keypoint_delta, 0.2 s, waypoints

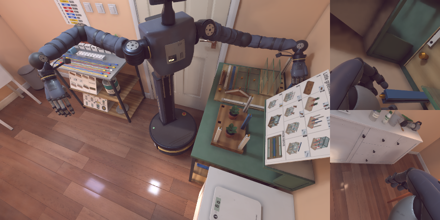R -517 555 497, 0 100 0, 45 0 -90, 96, tips 15 -12 123, 21 106 124, 4 106 125, -13 107 122, -28 104 102. L 764 746 743, 31 94 -13, 37 0 93, 19, tips 15 -23 124, 15 -71 126, 6 -43 74, -10 -40 66, -21 -39 59. Base. Camera 913, -6 79 61, 100 8 0

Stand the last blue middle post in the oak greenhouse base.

R500500500t500500500i500500500r500500500 L500507500502500504499500496t500501500i500500500m500500500r500500500l500500499 B500500500
